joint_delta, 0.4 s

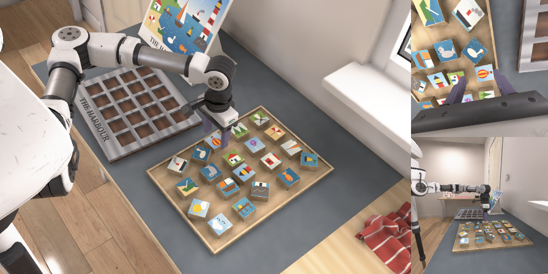R joints -53 90 91 114 90 89 126, 686 -39 68, 0 -1 -100, 13 99 -1, 61. Torso joints 582. Base. Camera 100 -552 982, 47 44 -76, 71 -71 3

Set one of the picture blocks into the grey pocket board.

R495486503488515502518500 T505
